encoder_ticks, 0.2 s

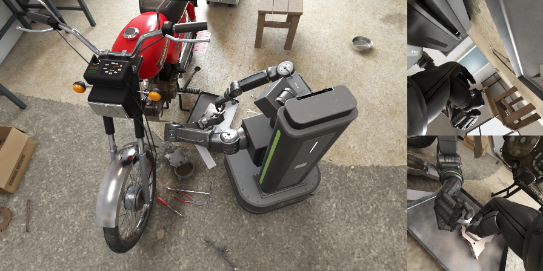R joints 89 7 -114 86 93 -28 15, 451 140 167, -20 8 -98, 41 91 -1, 0, tips 13 31 104, 14 48 106, 5 37 58, -8 34 51, -18 34 46. L joints 75 57 -132 96 -143 -52 112, 440 146 148, 76 -65 -7, 65 76 0, 9, tips 15 -24 91, 15 -54 91, 5 -37 62, -8 -34 55, -17 -33 50. Torso joints 17. Base. Camera -435 403 1551, 47 -7 -88, -28 -96 -7
3055,2132,754,3028,3109,1729,2223,0,13,31,104,14,48,106,5,37,58,-8,34,51,-18,34,46,2902,2695,551,3144,421,1453,3317,9,15,-24,91,15,-54,91,5,-37,62,-8,-34,55,-17,-33,50,17,0,0,2048

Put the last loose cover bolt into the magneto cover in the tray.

3055,2132,754,3028,3109,1729,2223,0,14,36,103,14,44,105,5,37,58,-8,34,52,-17,34,46,2907,2734,532,3169,399,1442,3311,9,15,-24,91,15,-54,91,5,-37,62,-8,-34,54,-17,-33,50,17,0,0,2048
